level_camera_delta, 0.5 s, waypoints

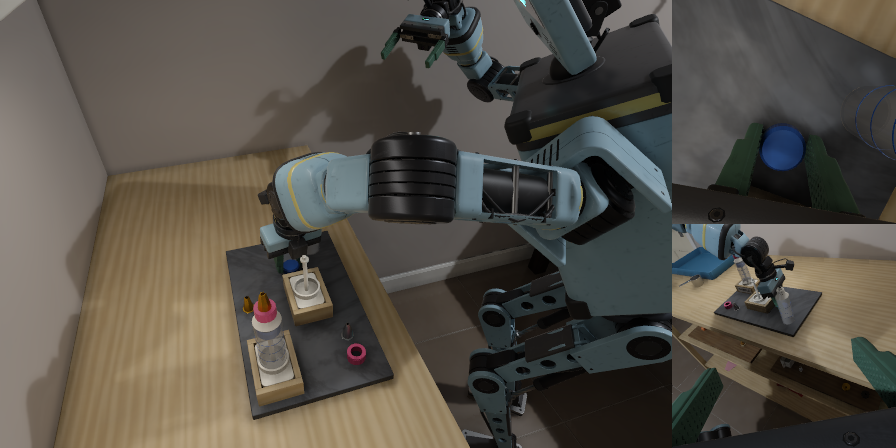R 169 333 1056, -52 44 -73, -81 1 59, 110. L -102 632 653, -11 97 19, 89 1 46, 37. Camera 662, 0 63 78, 100 1 0

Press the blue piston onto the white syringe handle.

R500500501 L505470500500500500487
